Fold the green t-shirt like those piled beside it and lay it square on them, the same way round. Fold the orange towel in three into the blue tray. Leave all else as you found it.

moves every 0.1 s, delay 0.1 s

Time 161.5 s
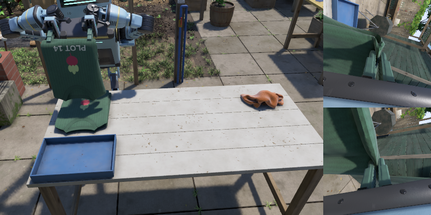C539 R359644557508534406503406466007e281649616 L408645561507534406503406466008e475649630

hold
hold
hold
hold
hold
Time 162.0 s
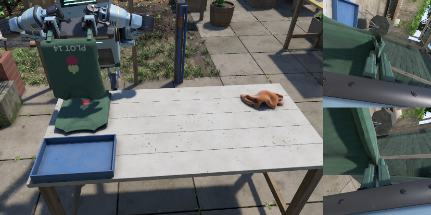C539 R359644557508534406503406466007e281649616 L408645561507534406503406466008e475649630

hold
hold
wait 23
R501501490499500500500 L502500491
R502501481 L503501481499500500500
R502502476498500500500 L503502476498500500500
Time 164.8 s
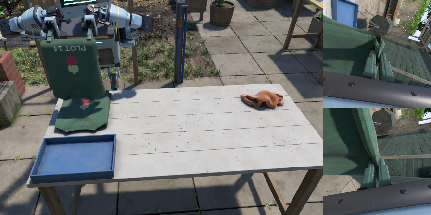C539 R359644556508534406503406466007e282649615 L408645560507534406503406466008e475649630

R502502477 L503501476
R502501478498500500500 L503501477498499500500
R503501478498500500500 L503501478
R503502477498500500500 L503501478498500500500
R502501477498500500500 L503501477497500500500
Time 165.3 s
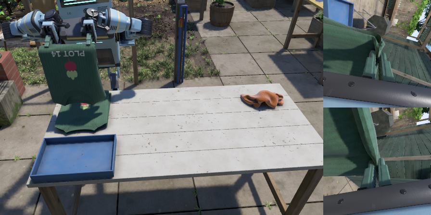C539 R361645543508532406503405468007e285652612 L409646547508532406503405468008e472652627

R502501478498500500500 L503501477e496502497
R502501478497500500500 L503501478498500500500
R502501478 L503500479
R503501478498500500500 L503502478498500500500
R502503480498501500500 L503503479
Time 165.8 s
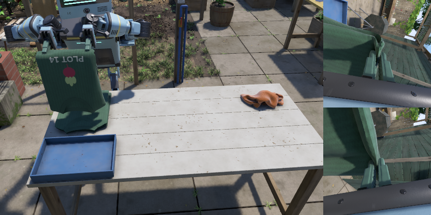C539 R362646530508529405503404472007e289655609 L411647534508529405503404471008e470654624

R502504482498500500500 L502503481498500500500
R502504483497500499500 L502504483497500500500
R501504483 L502505483
R502505482498500500500 L503505482498500500500
R502505482498500500500 L502504482498500500500
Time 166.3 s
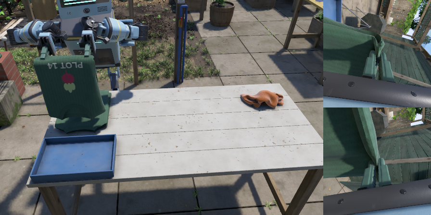C539 R363648520508525404502403475007e294658607 L412649524508526404503403474008e466658621

R501505482498500500500 L502504483497500500500
R501504483497500500500 L502504483
R502504483 L503505482498500499500
R502505483498500500500 L502505483498500499500e493504497
R501508486 L502507487e494502497
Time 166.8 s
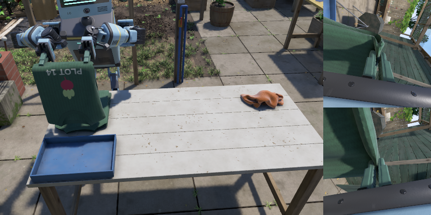C539 R365651510508522403502402478007e298661605 L413652514508522403502403478008e462661618

R500510490 L501509491
R500510493 L500511492
R500511493 L501511492
R501511492 L501511492
R501511492 L501511493
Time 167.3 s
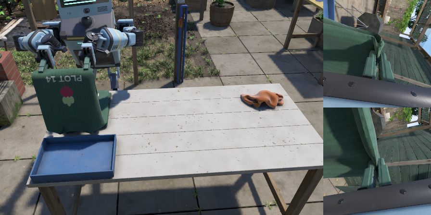C539 R365656504508521403502402479007e301664603 L414657508508521403501402479008e460664617

R500510495e500502500 L501510496
R499510499501500500500 L500510498501500501500
R499510501 L500510500
R499511500501500500500 L500510501501499500500
R500511500501501501500 L501510500501499500500
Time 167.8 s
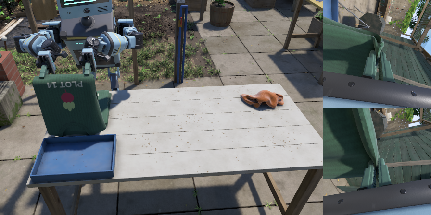C539 R365662502509522403502403478007e301666602 L414663506507523403502403478008e459667616

R500509500501501501500 L500510500501500500500
R500505500501500500500 L501506500501500500500
hold
hold
hold
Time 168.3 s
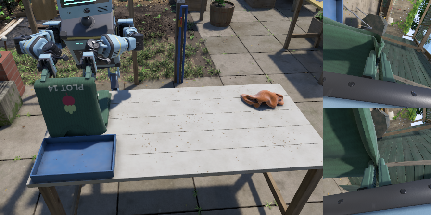C539 R365666502508525403502403475007e301668602 L414667506508525403502403475008e460669615

hold
L500500500
hold
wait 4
R500503504 L500502504
R499506508 L500505508
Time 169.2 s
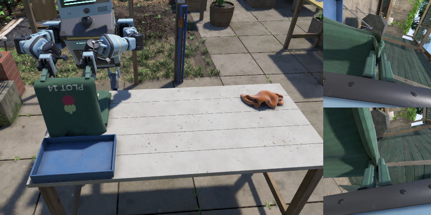C539 R365666502508525403502403476007e301668602 L414667506508525403502403475008e459669615

R499507509 L500506509
R499506509 L500506509
R499507509 L500507509
R499507510 L500507510e508499503
R499507512 L499507512
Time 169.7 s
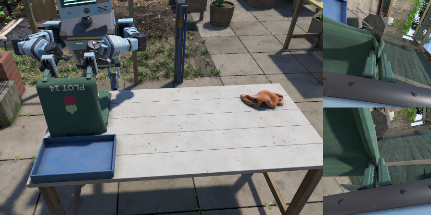C539 R365670508508525403502403476007e296670602 L414671512508525403502403475008e465670617

R499506515 L499506515
R498506516 L500506517
R498507516501500500500 L499506517501500500500
R499507517 L500507516
R499507517 L500507516
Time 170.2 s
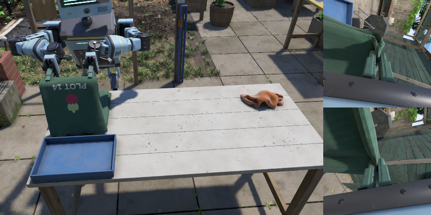C539 R364674515508526404502403475007e292671603 L413675520508526404502403474008e469671618

R499507517 L500507517
R498507516501500501500 L499507517501500500500
R498506516 L499507516
R499506517 L499507516
R499507517501501500500e494498502 L499507517e505500503
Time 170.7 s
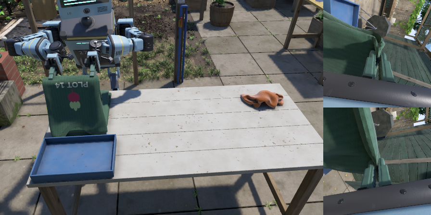C539 R364678525508527404503404473007e287672604 L412679529507527404502404473008e474672620

R499508516 L500507517501499500500e505498503
R499508516 L500508516e506501503
R499509515 L499510515501500500500e505503502
R499509515501500500500 L499510515e505503502
R499509515 L499509515e504502502
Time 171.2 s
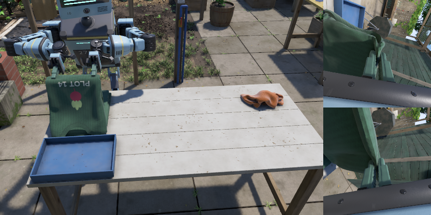C539 R363682534508528404502404472007e284672605 L412683538508528404502404472008e477673622

R499511515 L500510515501500500500
R499509515 L499508515
R498508515 L499508515
R498510515501500500500 L499510515
R499510515 L500510515501499500500
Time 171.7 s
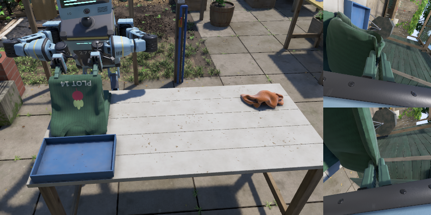C539 R362688542508529405502404471007e282674606 L411689546507529405502404471008e480675623

R499509515 L500510515
R499509515 L499510515
R499510516501500500500e500501500 L499510515
R499510516e501499501 L499509515501500500500
R499508514 L500509514
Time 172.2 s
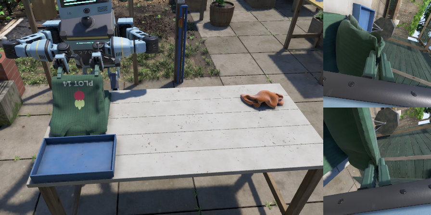C539 R362693551508530405502405470007e280676606 L411694555508530405502405470008e481677623

R499506508 L500507509
hold
hold
hold
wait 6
R499505506501501501500 L500505505
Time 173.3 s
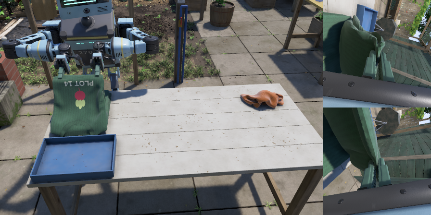C539 R362695554508531405502405469007e280676606 L410696558508531405502405469008e482678623

R499511511 L500511511
R499514513 L500514513501500500500
R499513512 L499513512
R499513512501500500500 L499513512
R499513512 L499513512e498503499
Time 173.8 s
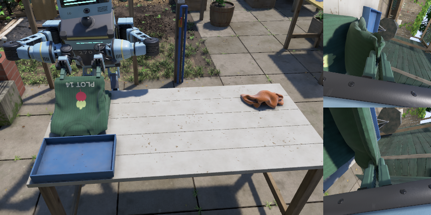C539 R361701560508532405503405468007e280679606 L410702564507532406502405468008e483681623

R499513513 L499513512501500501500
R499514513501500500500 L500513512
R499513512 L500514512501499500500
R499513512e502499499 L499514512
R499514512e505490499 L499513512
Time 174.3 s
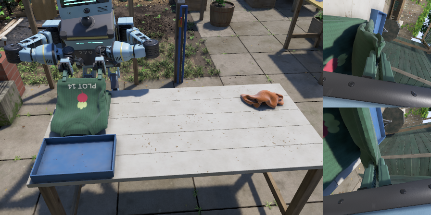C539 R361709567508533406503406467007e280683605 L410710571508534406503406467008e482684623

R499512512501500500500e505490499 L500513512501500500500
R500512510e506492499 L500513510
R499512508e506496499 L500512508
R499512507e505498498 L499511507
R499514507e506501498 L499513507e498509498
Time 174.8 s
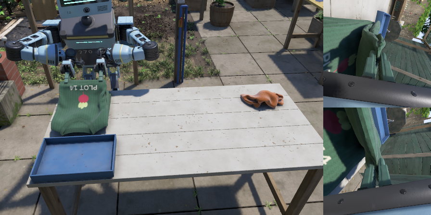C539 R360716572508534406503406466007e283679605 L409717576507534406503406466008e481687623

R500510507e506497498 L500510506
R500510507e506496498 L500510507
R499513507e506501498 L500514508
R500511507e509501498 L500512507
R500512507e508499497 L500512507
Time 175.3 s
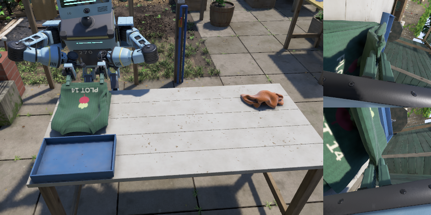C539 R360722576508534406503406466007e286678604 L409723580507534406503406466008e480692622

R499512507e508500498 L500512506
R499510506e506500498 L500510505
R500508504e505499498 L500507503
R500509503e506499498 L500509503
R500507503e508497499 L500508503
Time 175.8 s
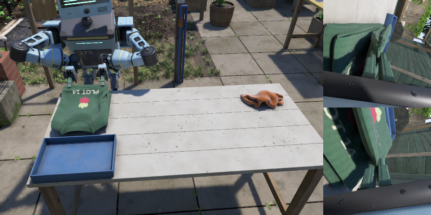C539 R360728579508535406503406466007e290678602 L409729583507534406503406466008e480696622

R500507503e509497499 L500508504
R499508503e509497499 L500507503
R499509503e509496499 L500509503
R500506503e508496499 L500507503
R500503502e507497499 L500504502
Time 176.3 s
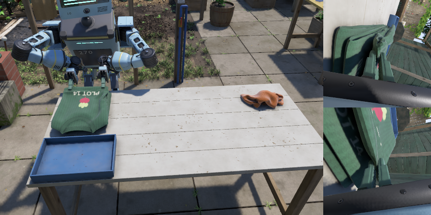C539 R360732580508534406503406466007e295676601 L409733585507534406503406466008e479699622

hold
hold
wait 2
R500500500499500500500
hold
hold
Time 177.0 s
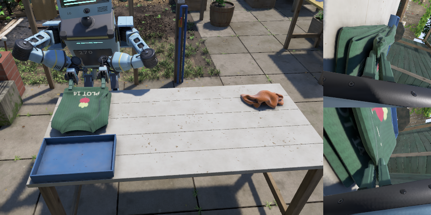C539 R360733581508534406503406466007e296676601 L409734585507534406503406466008e479699622

hold
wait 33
R500502502 L500502502
R500504503 L500503503
R500504503e505499499 L500504503
R500504503e506496499 L501504503
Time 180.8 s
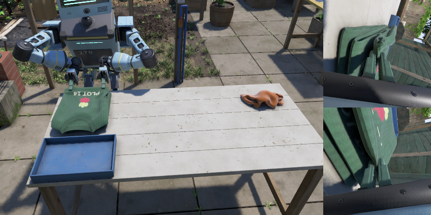C539 R360734582508534406503406466007e297677601 L409735586507534406503406466008e478700622

R501504504e506497498 L501504503
R500504503500500500510e505500500 L500504503500500500510
R500500501500500500509 L500501502500500500508
R500497500500500500513 L500497500500500500508
R500496499 L500496498
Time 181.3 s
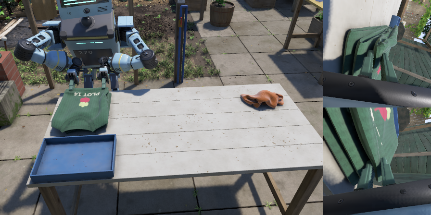C539 R360735583508534406503406466016e300676601 L409736587507534406503406466016e478701622

R500496498 L500496498
hold
L500499500
R500499500
hold
hold
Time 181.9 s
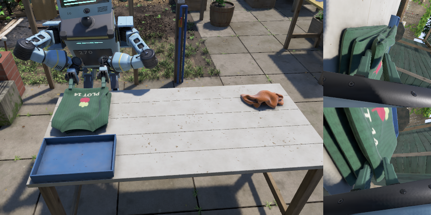C539 R360734582508534406503406466024e299674601 L409735586507534406503406466024e479700622

hold
hold
B492500500
B478500500
B466500500
L500497504 B462500500
